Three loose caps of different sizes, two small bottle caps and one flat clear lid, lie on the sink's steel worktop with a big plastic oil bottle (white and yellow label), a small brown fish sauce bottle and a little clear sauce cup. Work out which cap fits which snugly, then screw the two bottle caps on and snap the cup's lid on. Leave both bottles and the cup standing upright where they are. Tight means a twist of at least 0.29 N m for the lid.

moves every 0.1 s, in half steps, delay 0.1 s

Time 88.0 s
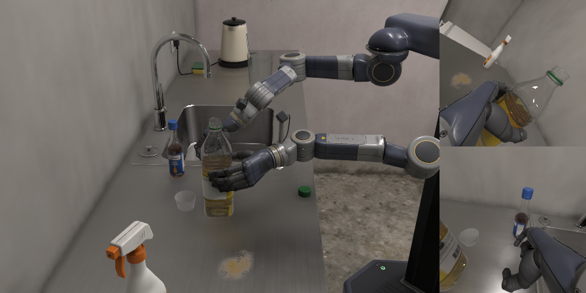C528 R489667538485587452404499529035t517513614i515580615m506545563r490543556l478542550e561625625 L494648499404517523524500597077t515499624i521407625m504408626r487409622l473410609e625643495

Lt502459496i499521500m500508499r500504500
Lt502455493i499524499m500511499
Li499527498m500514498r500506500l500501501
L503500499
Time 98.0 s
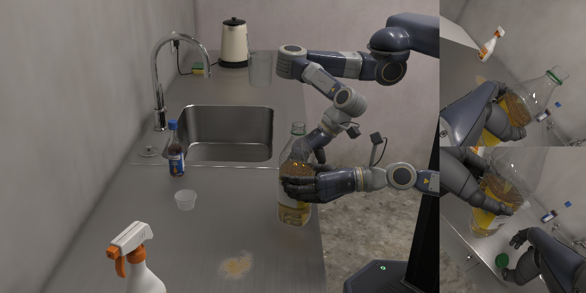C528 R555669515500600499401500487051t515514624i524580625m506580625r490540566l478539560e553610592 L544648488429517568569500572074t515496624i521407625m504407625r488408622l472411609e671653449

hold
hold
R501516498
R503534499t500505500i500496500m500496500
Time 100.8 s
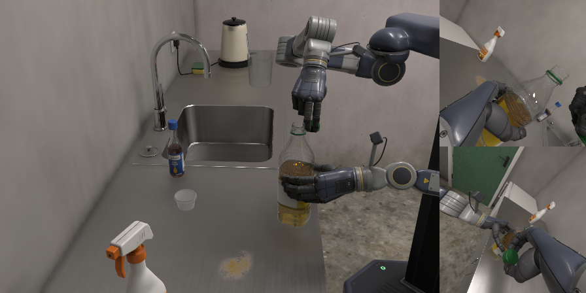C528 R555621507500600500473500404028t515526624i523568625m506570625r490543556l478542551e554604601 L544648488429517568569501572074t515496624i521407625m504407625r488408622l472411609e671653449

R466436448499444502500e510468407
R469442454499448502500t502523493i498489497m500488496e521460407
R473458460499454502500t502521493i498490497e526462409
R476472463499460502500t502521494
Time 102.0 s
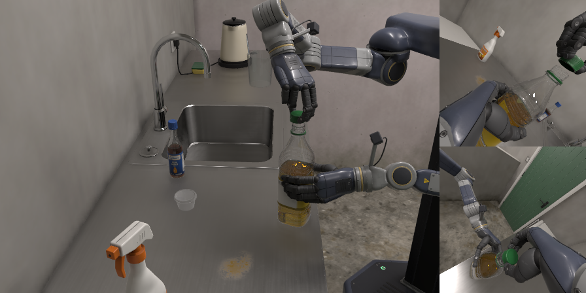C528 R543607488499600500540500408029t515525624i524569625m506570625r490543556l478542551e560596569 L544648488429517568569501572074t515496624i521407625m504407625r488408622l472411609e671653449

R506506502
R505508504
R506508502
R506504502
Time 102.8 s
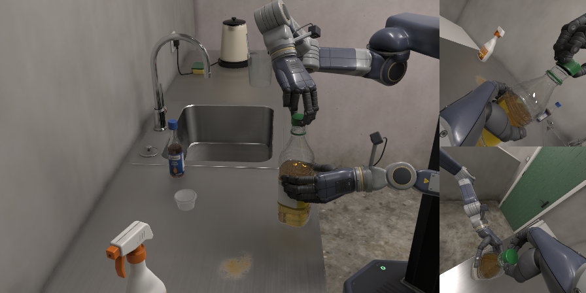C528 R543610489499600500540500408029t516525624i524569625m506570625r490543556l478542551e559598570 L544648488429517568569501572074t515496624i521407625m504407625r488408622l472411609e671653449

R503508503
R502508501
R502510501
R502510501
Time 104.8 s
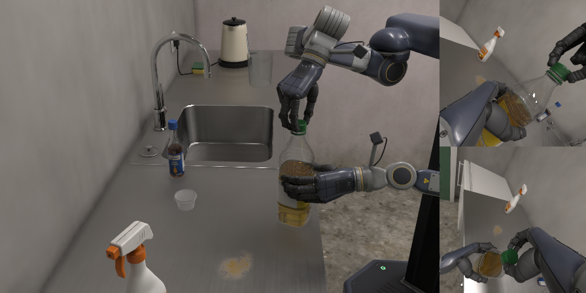C528 R543614488500600501415501448028t516526624i524568625m506570625r490543556l478542551e560590573 L544648488429517568569501572074t515496624i521407625m504407625r488408622l472411609e671653449

R502502501502594501500
R502502501502584501500t501516496i499493498m500492497
R502502501502550501500t500505499i500498500m500498499
Rt500499500i500501500m500501500
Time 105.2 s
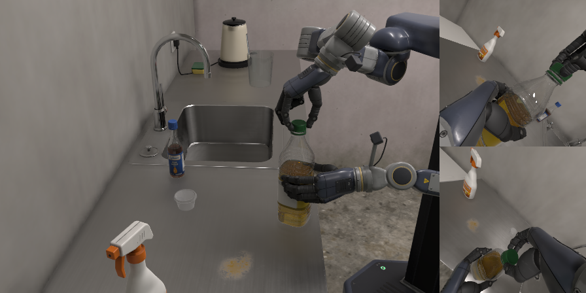C528 R543614488501600501400501504028t515525624i524568625m506570625r490543556l478542551e566588561 L544648488429517568570501572074t515496624i521407625m504407625r488408622l472411609e671653449

Rt501498500i500502500m500502500
R501502503500500500500t501497500i500503500m500503500
Rt501495500i500505500m500504500
Rt500494500i500506500m500504500r500499502l500499501
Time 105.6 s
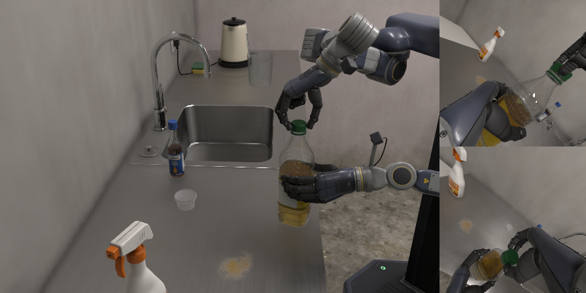C528 R543614488500600501401500511033t515523624i524571625m506572625r490543556l478542551e567588559 L544648488429517568569501572074t515496624i521407625m504407625r488408622l472411609e671653449

Rt500496500r500498506l501498505
Ri499502500r500498504l500498504
Rr500498506l501498506
Rr500499505
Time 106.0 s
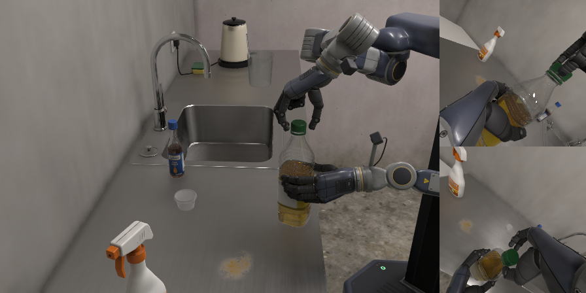C528 R543614488500600501401500511043t515518624i524576625m506576625r490541560l478540554e567588559 L544648488429517568569501572074t515496624i521407625m504407625r488408622l472411609e671653449

Rl501500504
R503498503500490500500l500500502
R503500503500454500500r500500501
R503500503500416500500r500500501
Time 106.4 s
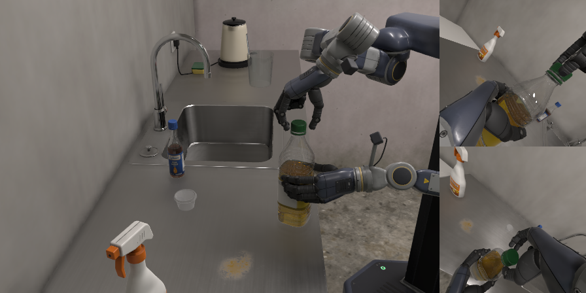C528 R543614488500600501400500508044t515517624i523576625m506576625r490540565l479539559e567588559 L544648488429517568570501572074t515496624i521407625m504407625r488408622l472411609e671653449

R500500504500400500500
R502500505499398497500
R502500505499398497500e471546559
R501500503498398499500
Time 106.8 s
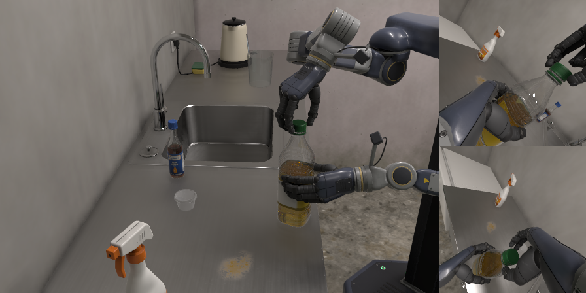C528 R544614488500600502418501443044t515517624i523576625m506576625r490540566l478539559e558595574 L544648488429517568569501572074t515496624i521407625m504407625r488408622l472411609e671653449

R499500502498398499500
R497500501498398499500
R499500502498398499500e502524473
R501500503498406499500
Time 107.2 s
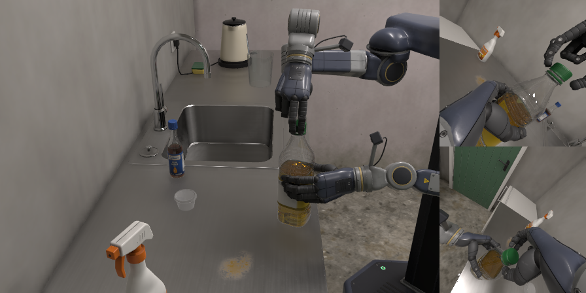C528 R543614489500600501481501402044t515517624i523576625m506576625r490540566l478539559e555604578 L544648488429517568569501572074t515496624i521407625m504407625r488408622l472411609e671653449

R502500501497444501500
R502500501499482502500
hold
Rt500505500i500496500m501496500
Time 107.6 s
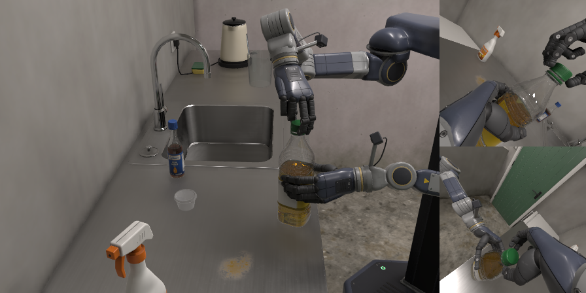C528 R543614488500600500525500403044t515517624i523576625m506576625r490540566l478539559e556605573 L544648488429517568569501572074t515496624i521407625m504407625r488408622l472411609e671653449

R502500501t500504500
Rt500511499i500495500m500495499r500500499l501500499
Rt500502500m500497500r500500501l501500500 Lt501457493i500526499r499508501
Rt500503500i500496500m500496500r500500501
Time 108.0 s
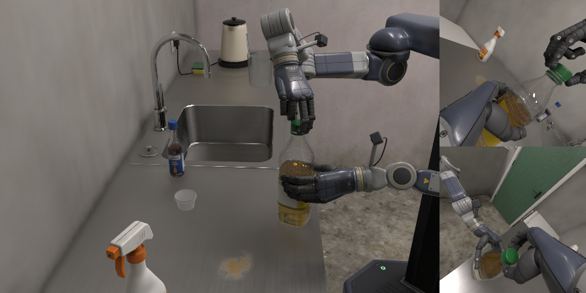C528 R543614489499600500525500403035t515522624i523572625m507572625r490540566l479539559e556605573 L544648488429517568569501572074t515496624i521407625m504407625r488408622l472411609e671653449

Rt500497501i500501501r500500501l500500501
Rt500505500i500498500m500498500r500500499 Lr500507501
Rt502521494i499491498m499492497r500500497l500501498
Rt503534487i498483495m499485494l501500497
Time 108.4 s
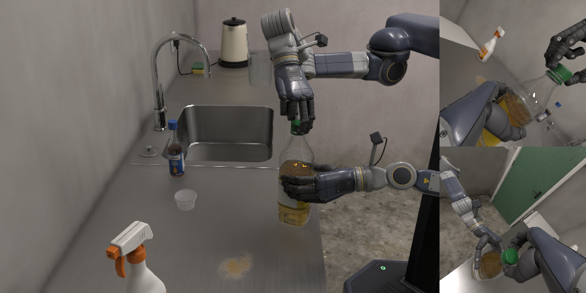C528 R543614488499600500525500403033t515523625i524571626m507570625r490540566l479539560e556605573 L544648488429517568569501572074t515496624i521407625m504407625r487408622l472411609e671653449

Rt502525491i499488496m499488495r500500497l501500497 Lr500506500
Rt502524492i499486496m500486495r500500497l501500497
Rr500500497
Ri498487497m500487496r500500497l500500498
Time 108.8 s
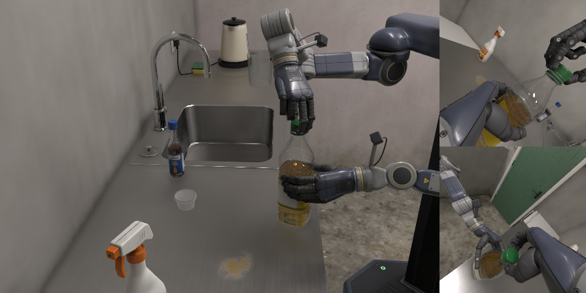C528 R543615489499600500525500403028t515526624i524569625m506569624r490540563l479539556e556605573 L544648488429517568569500572074t515496624i521407625m504407625r487408622l472411609e671653449

Rr500500497l500500498
R502498501500508500500t502523493i498488497m500488496l500500498
R502498501500546500500r500501497l500501498
R504500501502584501500t502522493e492490544
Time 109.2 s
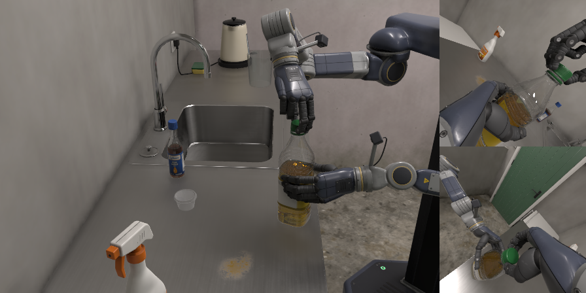C528 R543614488499600500522500403028t515526624i524569625m506569625r491540559l479539553e556605573 L544648488429517568569500572074t515496624i521407625m504407625r487408622l472411609e671653449

R505500504500600500500
R504500501500602500500t503524493r499501499l500501499
R503500499500602500500
R504500500500604500500e520448469
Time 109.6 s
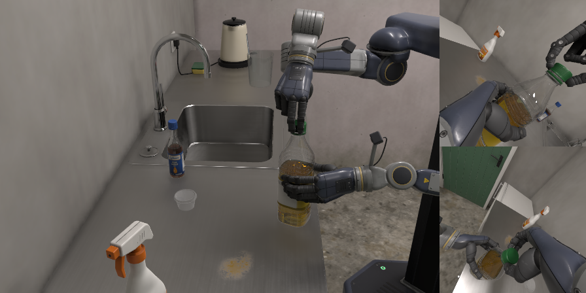C528 R543615489500600501447501415028t515526624i524569625m506569625r490541557l479541552e556599579 L544648488429517568569500572074t515496624i522407625m504407625r487408622l472411609e671653449

R504500500500604500500r500501499l500501499
R503500499500602500500
R503500499500602500500
R502500501500594500500t502516495i499492498m500491497e544480418
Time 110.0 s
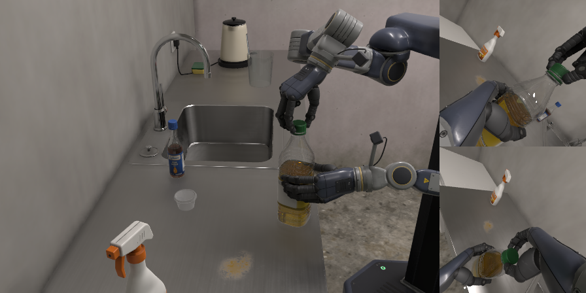C528 R543615488500600501403500477028t515526624i524569625m506569625r490542556l478542551e563590565 L544648488429517568569500572074t515496624i522407625m504407625r487408622l472411609e671653449

R504500501502556501500t500505499i500498499m500497499
Rt500499500i500501500m500501500
R501498503501502498500t500498500i500502500m500502500
Rt500497500i500503500m500503500
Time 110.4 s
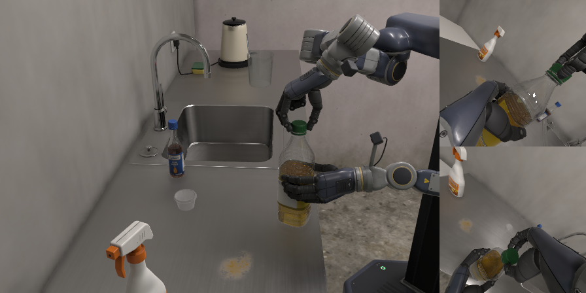C528 R543615488500600501401500511031t515524624i525570625m507570625r490542556l478542551e567589559 L544648488429517568570500572074t515496624i522407625m504407625r487408622l472411609e671653449

Rt500495500i500504500m500504500r500500501l500499501
R504500501t500494500i499506500m500505500r500499502l501498503
Ri499503500m500503500r500498506l501497504
Rr500499504l501499505
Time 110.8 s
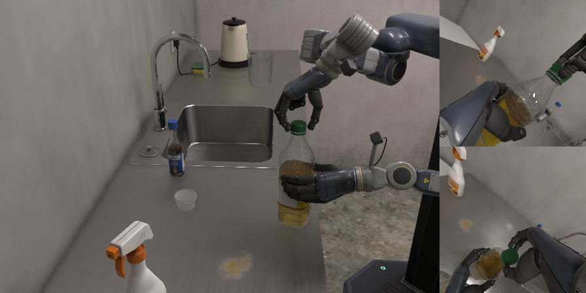C528 R543615488501600501401500511040t515519624i524575625m507575625r490542557l478541552e567589559 L544648488429517568570500572074t515496624i522407625m504407625r487408622l472411609e671653449

Rl500499503
Rr500500502l500500502
Rl500500502
R502498501500492500500r500500502
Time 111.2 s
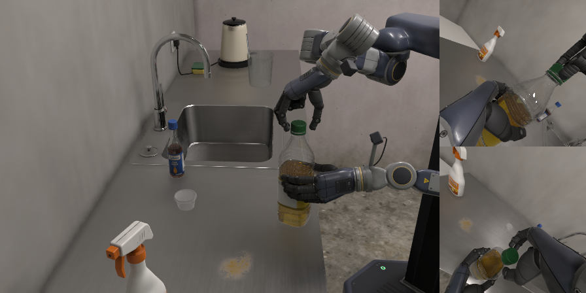C528 R544615488501600501401500511044t515517624i524576625m507576625r490540562l478539557e567589559 L544648488429517568569500572074t515496624i522407625m504407625r487408622l472411609e671653449

R501500503500456500500r500500502l500500502
R501500503500422500500r500500502e463514569
R500498506498408499500t500501500r500500502
R500498504498404499500r500500502l501500501 Li498527499r501506500
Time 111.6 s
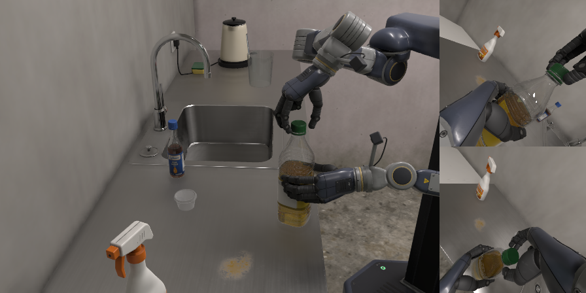C528 R544615488500600502404501472044t515517624i524576625m507576625r490540564l478539559e562590567 L544648488429517568569500572074t515496624i522407625m504407625r487408622l472411609e671653449

R501498503498404499500e471540558
R500500500498404499500
R500498500498404499500
R499500502498414499500
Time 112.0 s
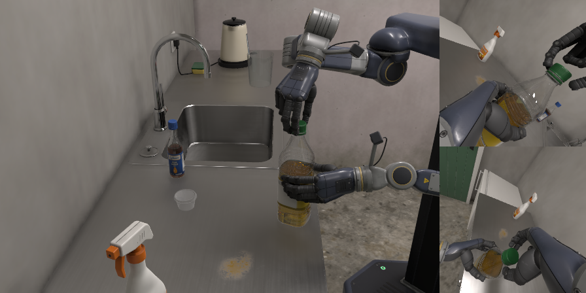C528 R543615488500600501455501411043t515517624i524576625m507576625r490540566l479539560e555601580 L544648488429517568569501572074t515496624i521407626m504407625r488408622l472411609e671653449

R501500503500448500500e497518501
hold
R502498501499498502500
R502498501t500505500i500496500m500495500
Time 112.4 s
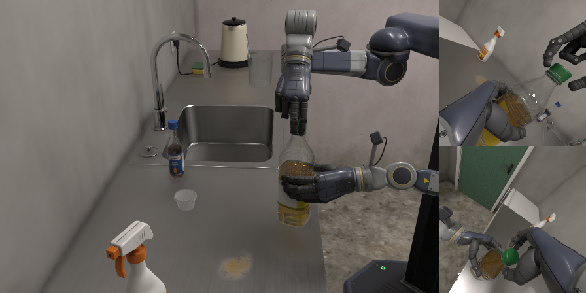C528 R543615489500600501477501403043t515518624i524576625m507576625r490540566l479539560e555603580 L544648488429517568569501572074t515496624i521407626m504407625r488408622l472411609e671653449

Rt500512500i500489500m500488500
Ri500489500
Rm500493500
Rt501512497i499497499m499495498r500500499l500500499
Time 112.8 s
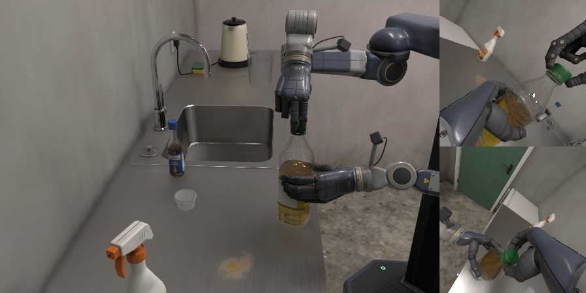C528 R543615488499600500477500403030t515524625i524569626m507569626r490540566l479539560e555603580 L544648488429517568569501572074t515496624i521407626m504407625r488408622l472411609e671653449

Rt503526491i498491497m499489495r500500497l500500497
Rt505539483i497483494m499482491
Ri498482494r500500497
Rt505539483i498478493m499478491r500500497l501501498
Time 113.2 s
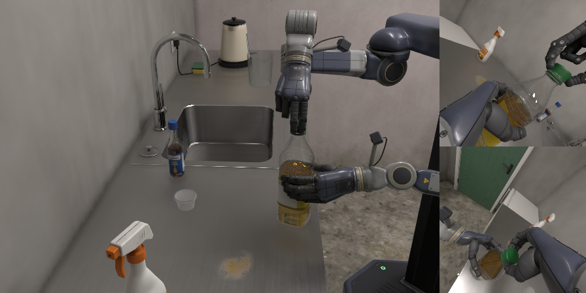C528 R543615489499600500477500403027t515527624i523569625m506569625r490540563l479539557e555603580 L544648488429517568569501572074t515496624i521407626m504407625r488408622l472411609e671653449

Rl501501498
Rr500500497l501501498
Rt505539482r500500497l500500498
hold
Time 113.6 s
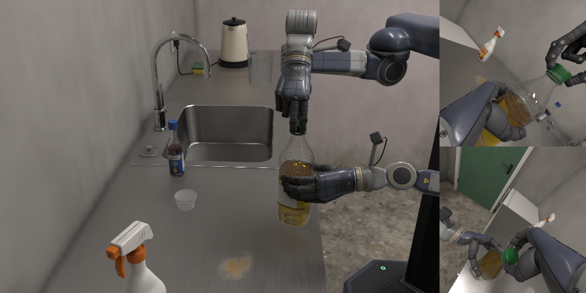C528 R543615489499600500477500403027t515526624i525568625m505568625r490540560l479540555e555603580 L544648488429517568569501572074t515496624i521407626m504407625r488408622l472411609e671653449

Ri496480493r500501497l500500498
hold
hold
R502500501500544500500r499501499l500501499
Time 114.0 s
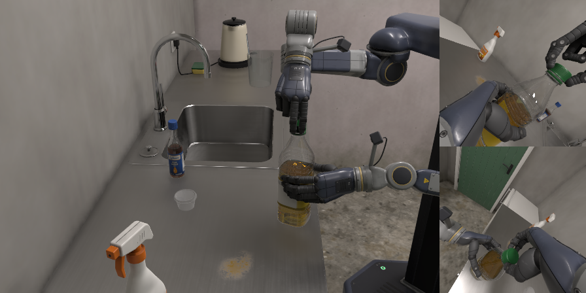C528 R543615489499600500477500403027t515526624i523569625m505568625r490541557l479540552e555603580 L544648488429517568569501572074t515496624i521407626m504407625r488408622l472411609e671653449

R502500501501586498500
R502500501500586500500
R502498501500568500500t505539482i498479493r500502499l500501499e514464475
R501498503500548500500
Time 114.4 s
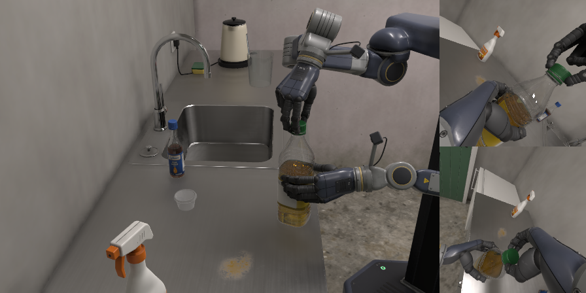C528 R543615488500600501432500427027t512526624i523568625m505569625r490542556l478541552e556598579 L544648488429517569570501572074t515496624i521407626m504407626r488408622l472411609e671653449

R501498503500534500500
R501498503502526501500
R501498503502524501500t513539483i497482494m500477490
R501498503500524500500
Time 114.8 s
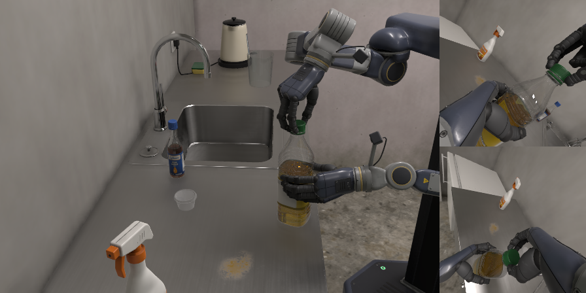C528 R543615488500600501416500446026t507526623i524566625m506569626r490543556l478542551e558594575 L543647488429517569570501571074t515496624i521407626m504407626r488408622l472411609e671653448

R501498503500524500500t516538483i497483494m499478490
R501498503500526500500
R501498503500524500500t517537485i497484495m498479491e511484483
R501498503500518500500t518537485i497485495
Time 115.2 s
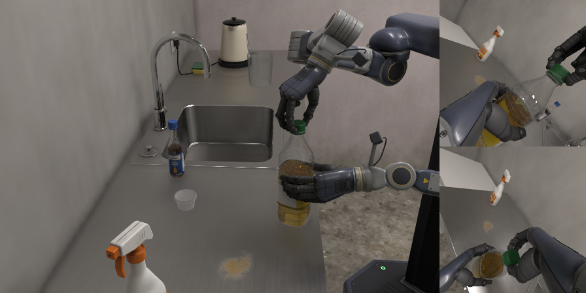C528 R543615488500600500408500461026t506526623i524566625m506569626r490543556l478542551e560592572 L543647488430517569570501571074t515496624i521407626m504407626r488408622l472411609e671652448

R501498503503514499500
R501498503503512499500t519537485
R501498503500510500500
R503498503500510500500t520536485
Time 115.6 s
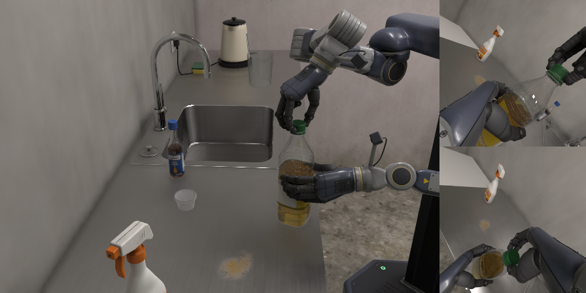C528 R543615488500600501405500469027t508526624i524566625m506569626r490544556l478542551e561590570 L544647488430517569570501571074t515496624i521407626m504407626r488408622l472411609e671652448

R502498505500510500500
R501498503500510500500 Lt503457492i500526498m499514498r499507500l501501501
R501498503500512500500
R501498503500512500500t520537484i496484494
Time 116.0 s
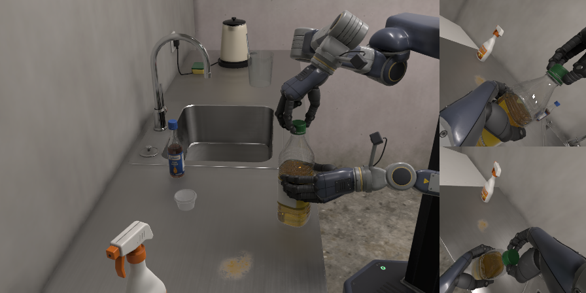C528 R543615488500600501403500475027t509526624i525566625m506569625r490544556l478542551e562590569 L544647488430517569571501571073t515496624i521407625m504407625r487408622l473411609e671652448

R501498503500512500500 Ll500503501
R501498503500512500500
R501498503500498500500t522538483 L502496501500500500500
hold
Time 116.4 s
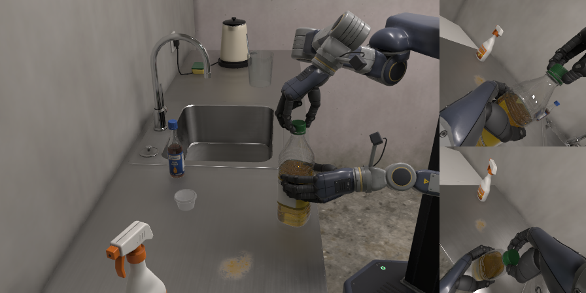C528 R543615488500600501402500478027t509525624i524566625m506569626r490544556l478542551e562590568 L543647488431517570571501570073t515496624i521407625m504407625r487408622l473411609e671652448

Ll500501500
R503498503 L504496501
hold
R503498503500508500500t520541481i497482494m500479490
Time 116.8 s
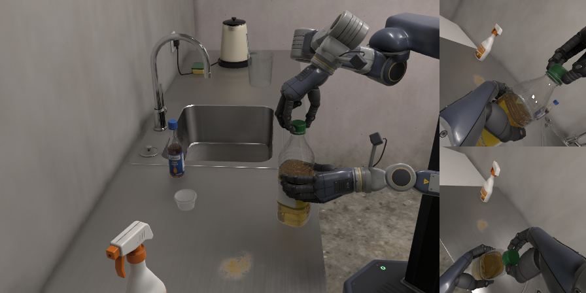C528 R543615488500600501403500474027t512525624i523566625m505569625r490543556l478542551e562590569 L543647488432517571572501569073t514496624i521407625m503407625r487408622l472411609e671650447

R501498503500516500500
R501498503500520500500m500478490
Rt511541481
R506498502500506500500t491524488i499487495m499481493 Lt505456493m500512499
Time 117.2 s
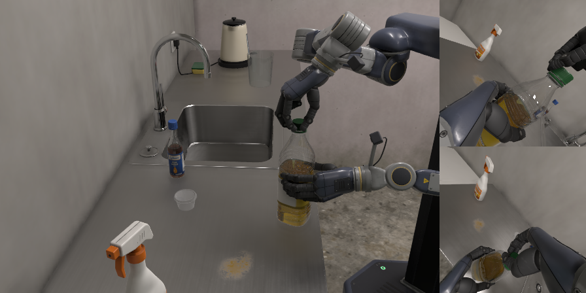C528 R543615488500600501401500484000t531553614i521556622m506560622r490544556l478542551e562590567 L544647489431517571572502570074t512497624i522409625m504408625r487408622l473411609e671650447

Rt489503501i500491497m499489496
Rt489497504i501494499m499491498 Lt508456493i498524499l499501501
R504496501t491496504i500495499m500493497
R498492499t489489507i501500500m500497499r500498503l500499501
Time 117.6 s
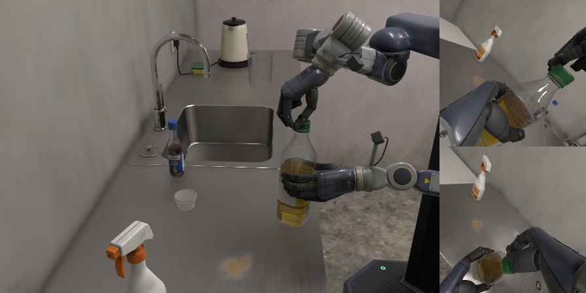C528 R542615488500600500401500485000t530557613i521555623m505557623r490544556l478542551e563590566 L544647489431517570571502570074t512497624i521409625m504408625r487408622l472410609e671652448

R494486500t488479510i501506502m501504501r500498507l501498505 Lt509455493l500503501
R494478500t487474510i503509503m501507502r500498506l501498508e504500489
R497470501t487471510i502512503m501511502e506502485 Li499525499l500501500
R504466501t488465505i502516501m500516501r500500502l500499504e508498484
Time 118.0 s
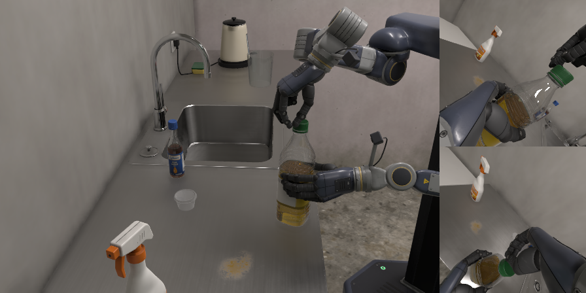C528 R540612488500600500401500486002t524544620i523562625m506562625r490541562l479540557e563589565 L544647489431517570571502570074t513497624i521409626m504408625r487408622l472411609e671652448

R506466502t489457502i501520500m500521500r500500502e509500482
R504470501t496477500r500500502e508500484
R504480501t500493500i500509500m500509500r500500502e506500490
Rt502504500
